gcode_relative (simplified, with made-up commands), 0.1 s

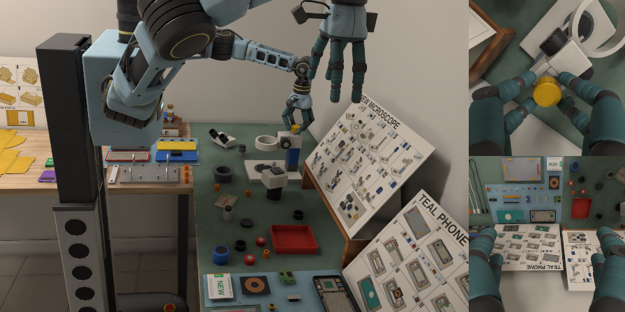R 442 -358 1341, 0 0 -100, 0 100 0, 112, tips 19 -66 131, 19 66 131, -19 66 131, -19 -66 131. L 594 252 996, 1 1 -100, -71 70 0, 24, tips 18 20 131, 19 -20 131, -19 -20 131, -19 20 131. Base. Camera 169 -1008 1530, 14 88 -46, 99 -12 7

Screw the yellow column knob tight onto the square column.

T2 G91 G1 X0.6 Y0.4 Z0.3 A0.0 B0.1 C-0.9 S18.5
T2 M100 (thumb) 0.0 -4.6 0.0
T2 M100 (index) 0.0 6.8 0.0
T2 M100 (middle) 0.0 4.9 0.0
T2 M100 (ring) 0.0 -4.6 -0.4
